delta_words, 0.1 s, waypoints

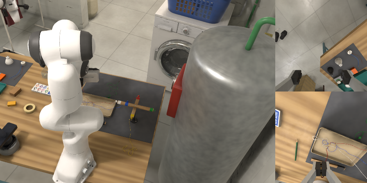R -245 1079 1077, -6 100 1, 99 6 14, 1. L -735 991 1563, 4 100 5, 55 2 -83, 80. Camera 1218, 5 72 70, 100 -7 0

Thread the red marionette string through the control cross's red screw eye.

R right 3 down 49 near 19 tipnear 1 tipleft 2 close 1 L right 0 cw 1
